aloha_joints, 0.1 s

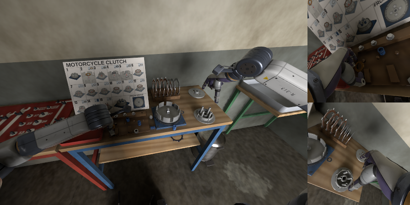R joints 79 78 -60 115 -106 78 -144, 518 -371 988, 0 0 -100, 100 0 0, 72, tips 15 -12 123, 15 105 124, 6 43 74, -10 40 67, -22 39 60. L joints 66 40 -72 124 38 -104 91, 501 143 846, 0 -1 -100, -94 -34 0, 28, tips 16 -17 107, 16 -77 108, 6 -44 75, -10 -40 66, -21 -39 59. Torso joints 588. Base. Camera 133 -15 1308, 75 -13 -65, -18 -98 0
[1.150, 0.697, -1.262, 2.162, 0.659, -1.824, 1.585, 0.29, 0.016, -0.017, 0.107, 0.016, -0.077, 0.108, 0.006, -0.044, 0.075, -0.010, -0.040, 0.066, -0.021, -0.039, 0.059, 1.374, 1.356, -1.048, 1.999, -1.849, 1.363, -2.515, 0.75, 0.015, -0.012, 0.123, 0.015, 0.105, 0.124, 0.006, 0.043, 0.074, -0.010, 0.040, 0.067, -0.022, 0.039, 0.060, 0.588, 0.000, 0.000, 0.000]

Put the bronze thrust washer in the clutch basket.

[1.147, 0.697, -1.264, 2.160, 0.654, -1.820, 1.586, 0.29, 0.016, -0.018, 0.107, 0.016, -0.077, 0.108, 0.006, -0.044, 0.075, -0.010, -0.040, 0.066, -0.021, -0.039, 0.060, 1.374, 1.356, -1.048, 1.999, -1.849, 1.363, -2.515, 0.75, 0.015, -0.012, 0.123, 0.016, 0.106, 0.124, 0.006, 0.043, 0.074, -0.010, 0.040, 0.067, -0.021, 0.039, 0.060, 0.588, 0.000, 0.000, 0.000]
